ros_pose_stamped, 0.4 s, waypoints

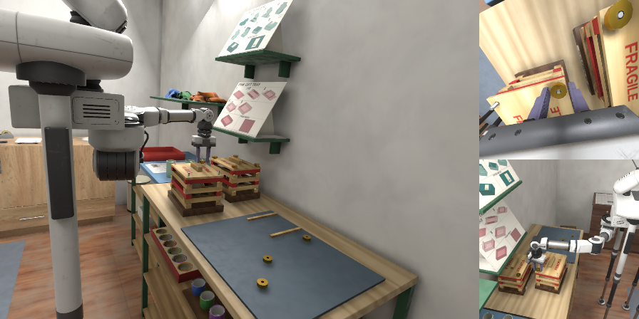R 699 414 185, 0 0 -100, 99 -13 0, 37. Base. Camera 116 -753 490, 55 80 -21, 83 -55 9
pose: {position: {x: 0.6985, y: 0.4137, z: 0.1853}, orientation: {x: 0.753, y: 0.659, z: 0.000, w: 0.001}}
gripper: {position: 0.0369}
base: {forward: 0.0000, left: 0.0000, turn_left: 0.000}

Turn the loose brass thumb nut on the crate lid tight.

pose: {position: {x: 0.6986, y: 0.4138, z: 0.1855}, orientation: {x: 0.580, y: 0.815, z: 0.000, w: 0.001}}
gripper: {position: 0.0180}
base: {forward: -0.0001, left: 0.0000, turn_left: 0.000}
